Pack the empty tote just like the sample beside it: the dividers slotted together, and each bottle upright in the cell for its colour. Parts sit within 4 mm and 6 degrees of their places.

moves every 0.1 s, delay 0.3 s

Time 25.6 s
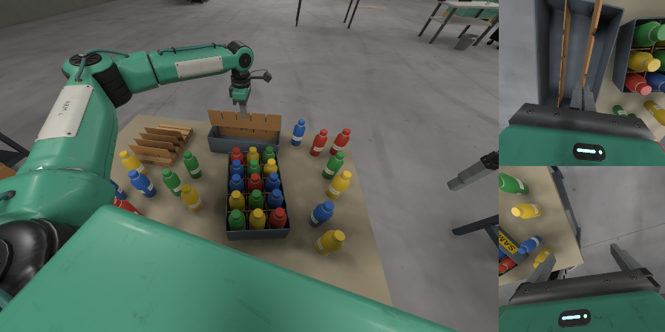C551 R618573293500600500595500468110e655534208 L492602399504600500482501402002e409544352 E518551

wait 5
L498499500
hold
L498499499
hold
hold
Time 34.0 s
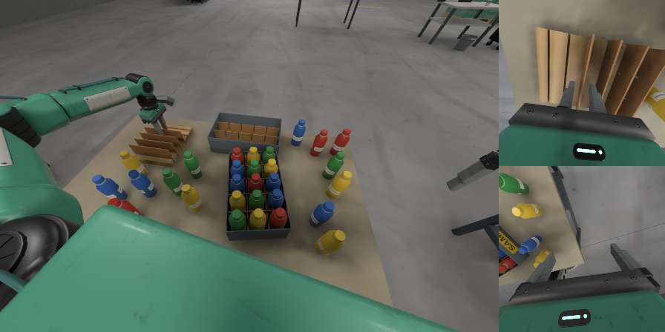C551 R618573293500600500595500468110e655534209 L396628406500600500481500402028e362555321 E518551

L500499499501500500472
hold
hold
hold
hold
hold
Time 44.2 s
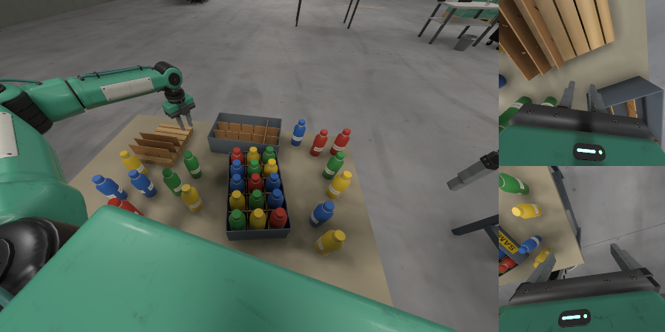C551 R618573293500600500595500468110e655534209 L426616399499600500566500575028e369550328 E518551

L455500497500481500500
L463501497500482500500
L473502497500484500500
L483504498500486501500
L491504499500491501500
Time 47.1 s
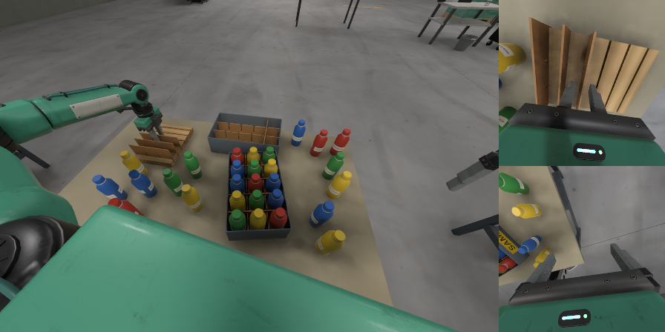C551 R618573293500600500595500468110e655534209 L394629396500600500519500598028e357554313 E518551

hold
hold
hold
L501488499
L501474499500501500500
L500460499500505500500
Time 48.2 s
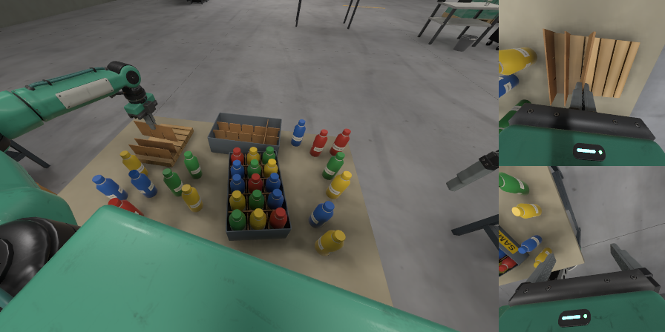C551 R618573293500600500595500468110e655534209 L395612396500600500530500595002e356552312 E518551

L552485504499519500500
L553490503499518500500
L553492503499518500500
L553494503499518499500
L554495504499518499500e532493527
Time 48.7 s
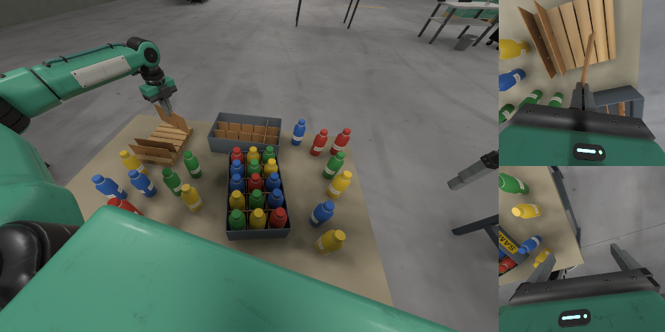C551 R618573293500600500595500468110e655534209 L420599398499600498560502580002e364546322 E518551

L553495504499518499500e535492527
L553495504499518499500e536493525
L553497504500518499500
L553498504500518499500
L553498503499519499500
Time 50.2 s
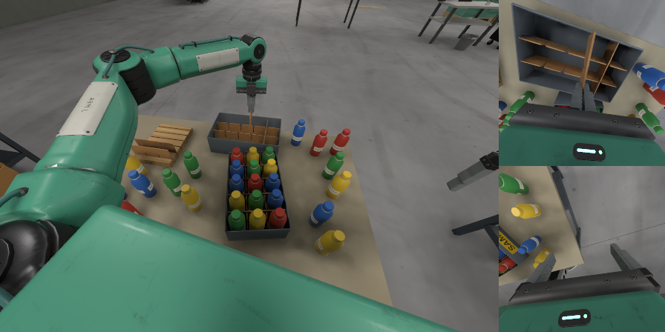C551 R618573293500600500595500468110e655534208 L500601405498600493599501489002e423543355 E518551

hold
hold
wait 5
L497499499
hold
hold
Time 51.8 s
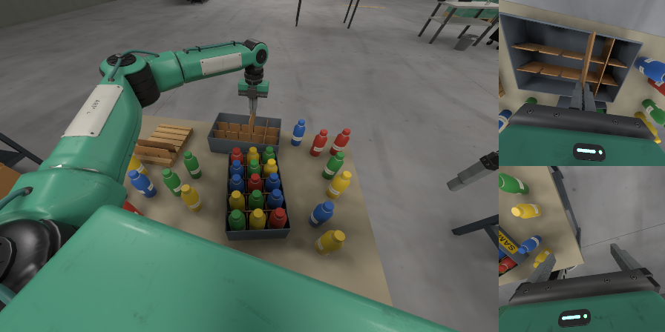C551 R618573293500600500595500468110e655534208 L501603405499600493598500482002e425546355 E518551

L500502504
L499501502502500500500
L499502499504500499500
L498505498504500499500
L498507498504500499500
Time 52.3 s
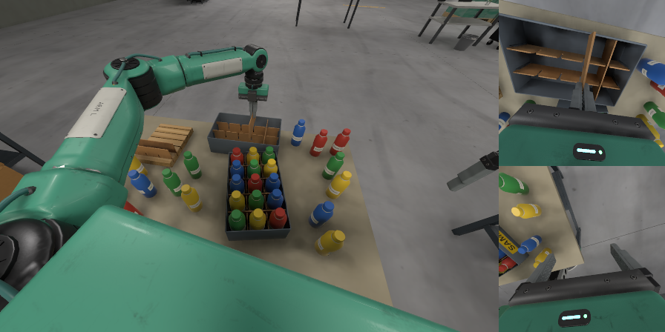C551 R618573293500600500595500468110e655534208 L501607406499600493598500482002e426548355 E518551

L499505499
L499502500
hold
hold
L498510499501500500500e501501500
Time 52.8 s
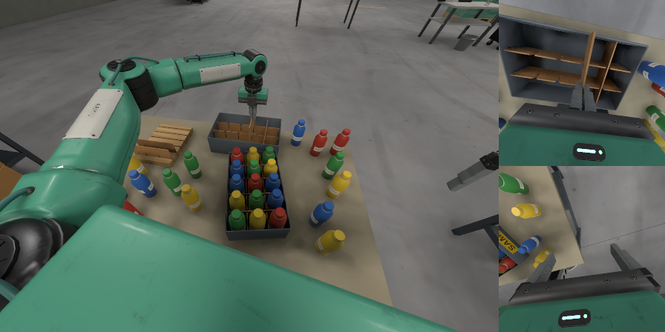C551 R618573293500600500595500468110e655534209 L501609406500600499598500481002e423548355 E518551

L498521498502500500500
L498526498
L499527498
L498526499
L499525499
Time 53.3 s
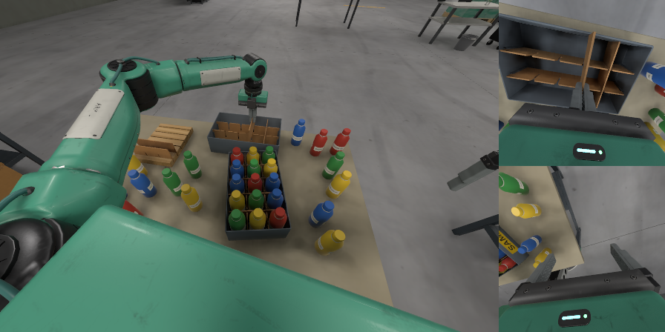C551 R618573293500600500595500468110e655534209 L501614405499600500598501482002e423549355 E518551

L499520499
L499515499
L499506500
L499502499
L499500499
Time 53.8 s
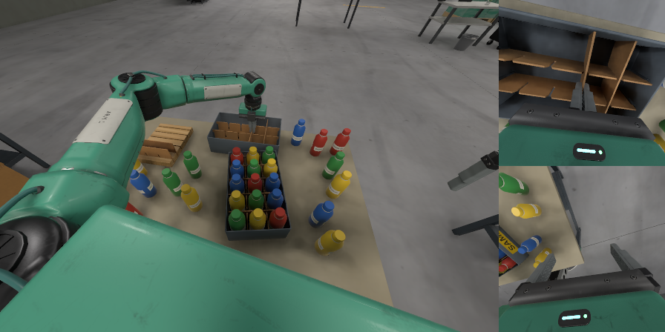C551 R618573293500600500595500468110e655534208 L501628405499600500598501482002e424556355 E518551

hold
L499500499500500499526
hold
L499500499500500500500
hold
L499497499
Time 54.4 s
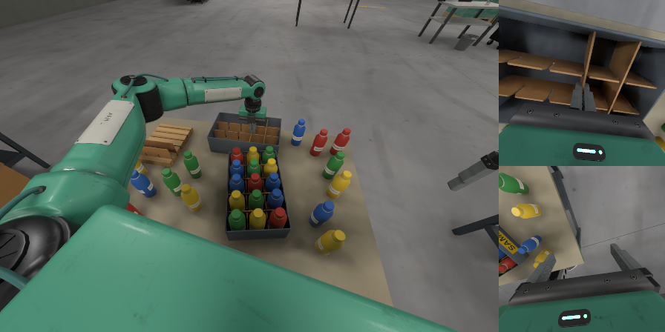C551 R618573293500600500595500468110e655534208 L501629405500600500598500481002e423557355 E518551

L499490499e501493500
L498481499
L492471498
L483467497500499500500
L470475495500495500500
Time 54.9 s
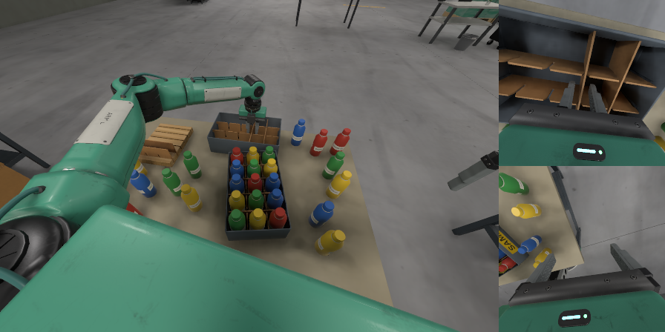C551 R618573293500600500595500468110e655534208 L501628405500600500598500482028e423556355 E518551

L459487492500490500500e465491491
L453495492500485500500
L453497492500482500500
L454499491499482500500
L455499491499482500500
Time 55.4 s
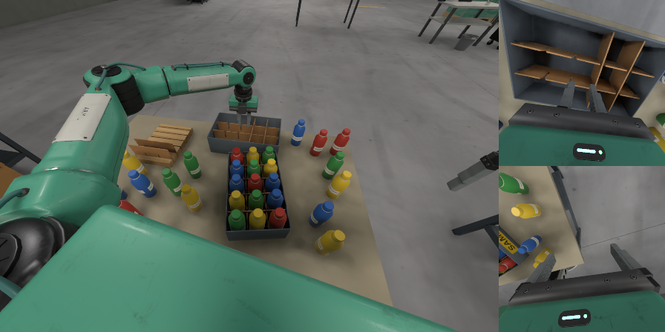C551 R618573293500600500595500468110e655534208 L489616403500600500599501489028e411550353 E518551

L454500491500482500500e466499483
L454500492500482500500e465498480
L454499492500482500500
L453500491500482500500
L453499491500481500500
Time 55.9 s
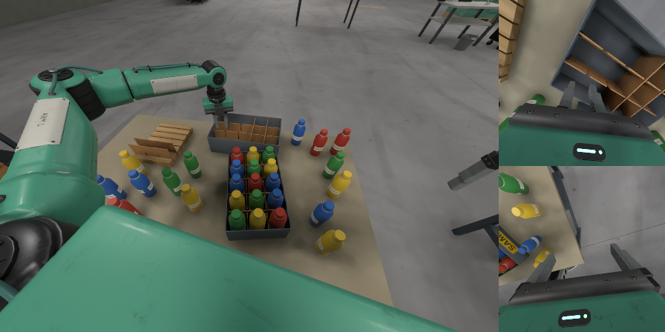C551 R618573293500600500595500468110e655534208 L465616399500600500597500523028e390549344 E518551

L454499491500482500500
L455499491500482500500
L454499491500481500500
L454499491500482500500e478499476
L454499491499482500500
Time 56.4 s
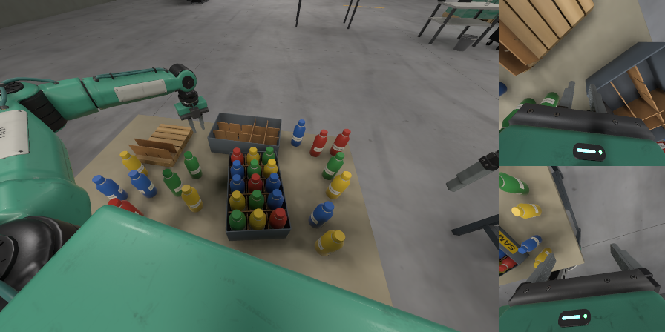C551 R618573293500600500595500468110e655534208 L440616395500600500584500554028e372551331 E518551

L454499492500481500500
L454499491500481500500
L455499491500482500500
L458499492500482501500
L465501493500482501500
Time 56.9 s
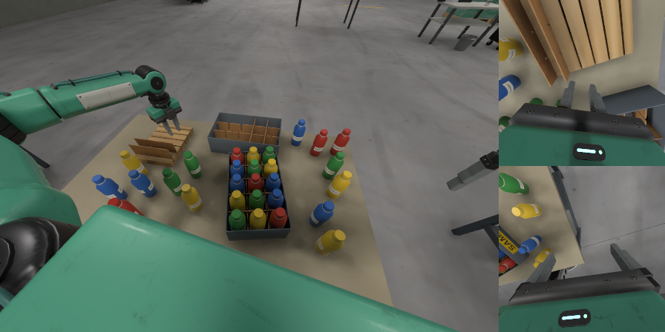C551 R618573293500600500595500468110e655534209 L415616391500600500560500580028e359551317 E518551

L473502494500483500500
L481504496500485500500
L489504497500488500500
L496502498500493500500
hold
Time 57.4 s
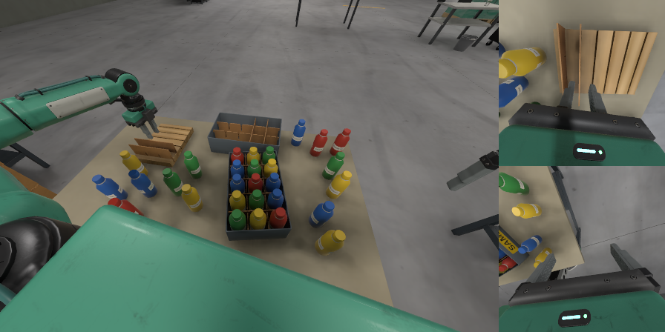C551 R618573293500600500595500468110e655534209 L395616387500600500531500595028e351553305 E518551

hold
hold
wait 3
L502499499
hold
hold
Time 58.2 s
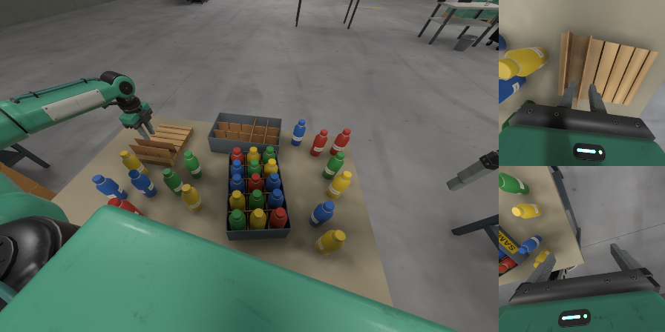C551 R618573293500600500595500468110e655534209 L392618386500600500519500598028e351554303 E518551

hold
L500507500
L500516500
L500521499
L500520499
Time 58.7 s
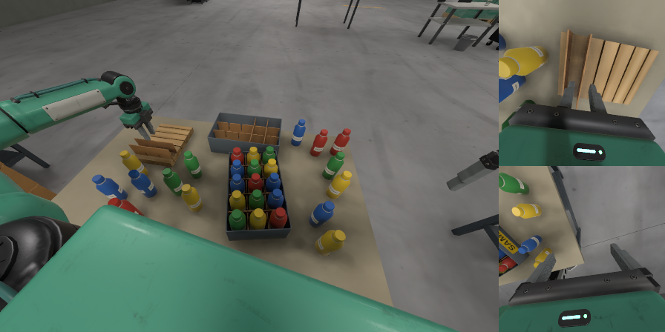C551 R618573293500600500595500468110e655534209 L393618387500600500519500598028e351554304 E518551

L500516499
L500510499
L500504499
hold
hold
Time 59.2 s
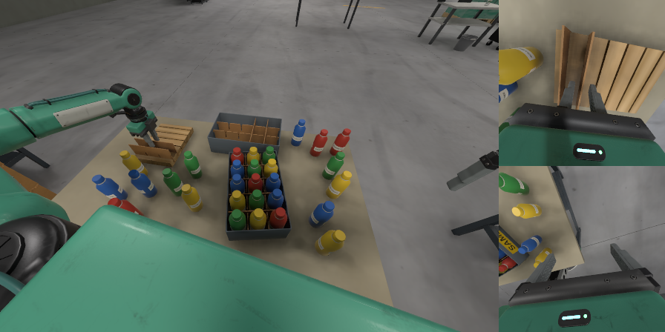C551 R618573293500600500595500468110e655534209 L393628387500600500519500598028e351555305 E518551

L500499499500500500472
hold
hold
hold
hold
hold
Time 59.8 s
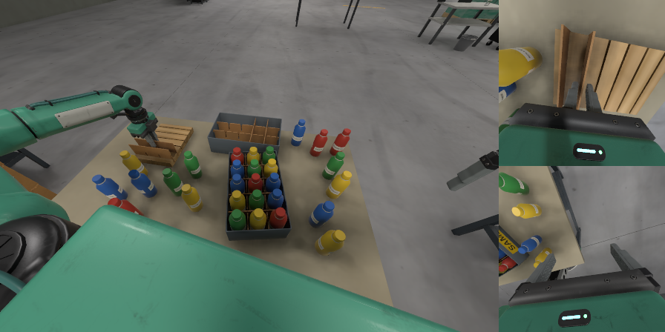C551 R618573293500600500595500468110e655534209 L393629387500600500519500598006e351555305 E518551

L500488499
L500474499500501500500
L500460499500505500500
L501451499499511500500
L501446499499515500500e502491501
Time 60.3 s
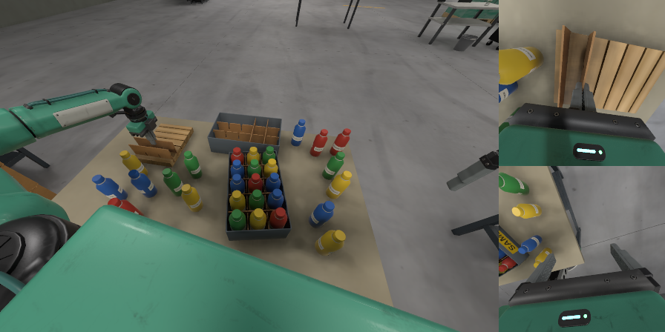C551 R618573293500600500595500468110e655534209 L393626387500600500519500598002e351555305 E518551

L503448499499517500500e504489504
L516460502499518501500
L531476506499519501500
L543489510499519500500
L550496512499518499500
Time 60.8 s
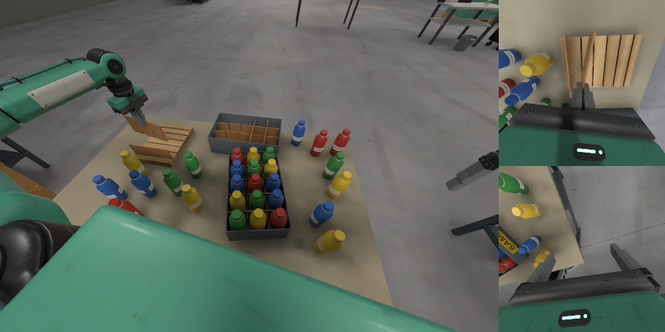C551 R618573293500600500595500468110e655534209 L394600387500600499542501591002e351551304 E518551

L553498511499518499500
L553499511499518500500
L552499511500518499500e530492533
L553499511500518499500
L552498511500519499500
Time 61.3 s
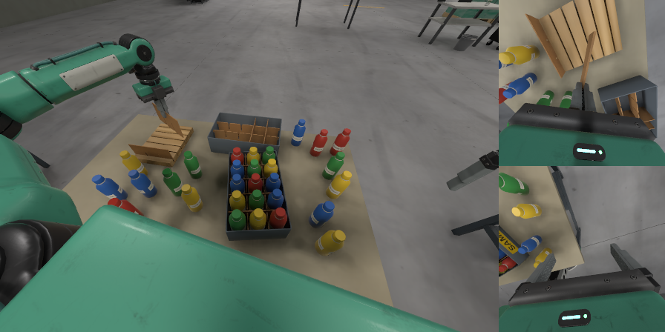C551 R618573293500600500595500468110e655534209 L418596392499600497571503571002e361547319 E518551

L552498512499519499500
L552499511499518499500
L553500511500518499500e542494528
L552499511500518499500
L552498511500518499500
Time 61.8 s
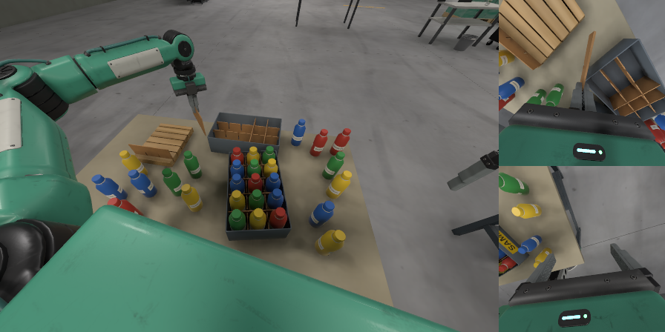C551 R618573293500600500595500468110e655534209 L447596399499600495591503542002e378544335 E518551

L551499511499518499500
L549501511499518499500
L541508509500518498500
L530514506500518498500
L516515503500515499500e519506506
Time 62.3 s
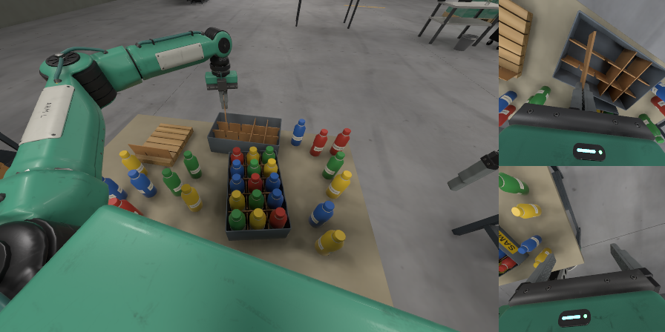C551 R618573293500600500595500468110e655534209 L475596406499600494600502509002e401543348 E518551

L505512500500512499500
L499507499
L498503499500502500500
hold
hold
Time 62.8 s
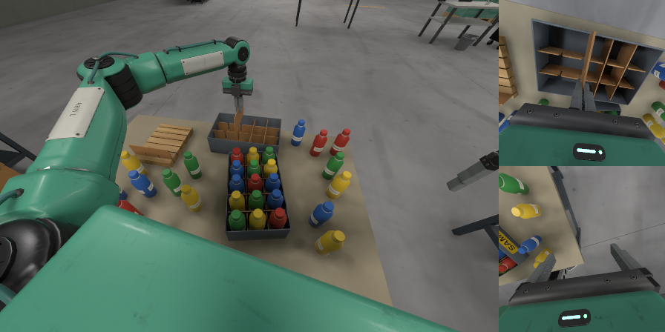C551 R618573293500600500595500468110e655534208 L486603408499600493598500482002e414546353 E518551

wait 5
L498499499
hold
hold
hold
L498502499
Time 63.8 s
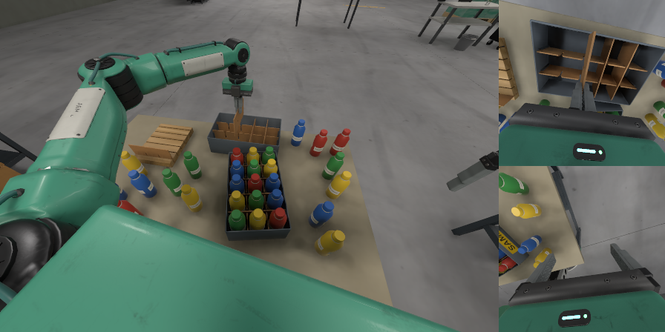C551 R618573293500600500595500468110e655534208 L486603408499600493598500481002e414547353 E518551

L498504498
L498507498
L499509499
L500507502
L500503504
L500501502501500500500
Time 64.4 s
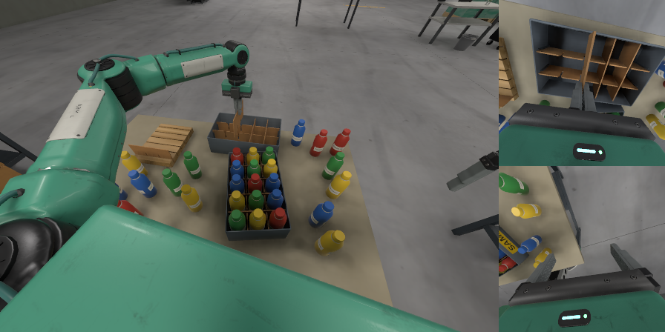C551 R618573293500600500595500468110e655534208 L485605408499600493598500481002e413547353 E518551

L499502499503500499500
L499506498505500499500
L499507498505500499500
L499506499
hold
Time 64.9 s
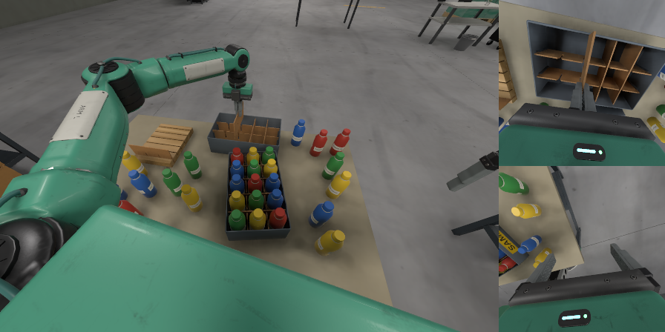C551 R618573293500600500595500468110e655534208 L486608409499600495598500482002e413549353 E518551

hold
hold
L499509499
L499520498502500499500
L498527498e499510500
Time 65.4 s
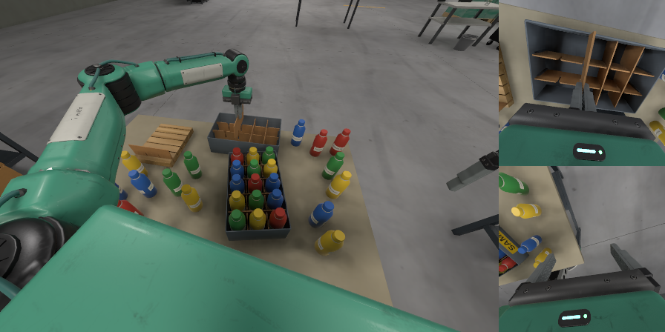C551 R618573293500600500595500468110e655534209 L486610408499600498598500482002e411550353 E518551

L498527498e502509501
L499525499500500500500
L500524499
L499521499
L499515500
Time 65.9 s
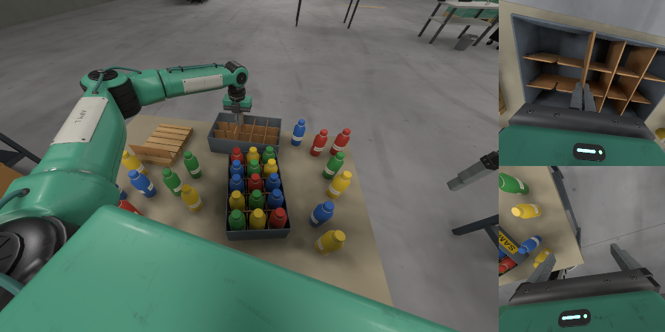C551 R618573293500600500595500468110e655534208 L485620408500600500598500482002e411553352 E518551

L499507499
hold
hold
L499500499500500500526
hold
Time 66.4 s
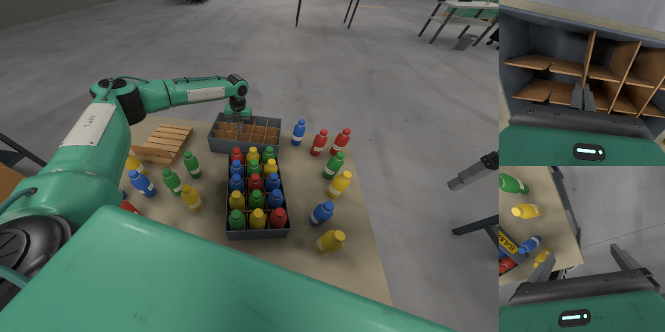C551 R618573293500600500595500468110e655534208 L486630408500600500598500482002e412558353 E518551

hold
L499499500
L499497500
L499489499
L499479499
